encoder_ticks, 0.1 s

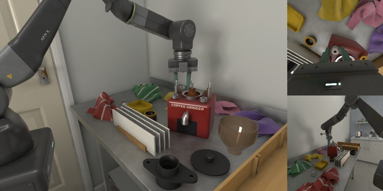R joints -10 53 58 0 69 -53, 694 44 156, 0 0 -100, 89 -46 0, 36. Torso joints 460. Base. Camera 306 -564 396, 31 88 -35, 93 -36 -7
1935,2652,2711,2047,2829,1449,36,460,0,0,2048

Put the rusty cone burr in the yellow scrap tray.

1936,2647,2708,2047,2837,1448,36,460,0,0,2048
